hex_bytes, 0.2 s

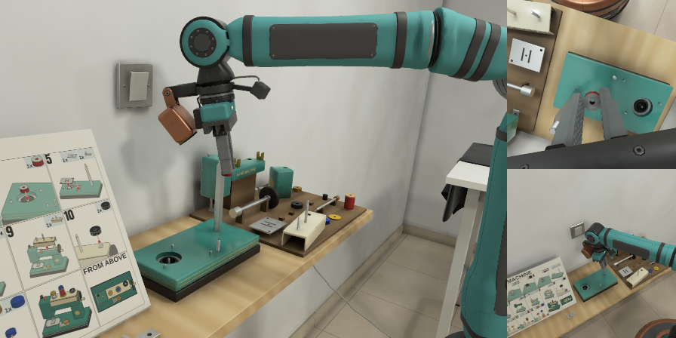R -33 209 771, 21 98 -1, -7 1 -100, 20. Base. Camera 405, 2 27 96, 100 -7 0

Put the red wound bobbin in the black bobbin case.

6B79C58EE782803A64E50800800800
